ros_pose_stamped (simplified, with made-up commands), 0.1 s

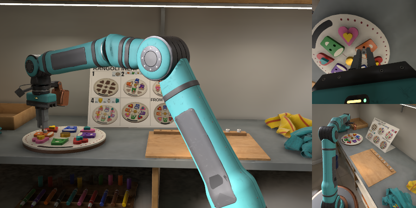R 232 845 67, 0 0 -100, 9 100 0, 15. Camera -779 -64 404, 90 39 -19, 40 -92 2
pose: {position: {x: 0.2319, y: 0.8446, z: 0.0666}, orientation: {x: -0.046, y: -0.999, z: 0.001, w: 0.001}}
gripper: {position: 0.0152}

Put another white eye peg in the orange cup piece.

pose: {position: {x: 0.2325, y: 0.8447, z: 0.0630}, orientation: {x: -0.046, y: -0.999, z: 0.001, w: 0.001}}
gripper: {position: 0.0141}
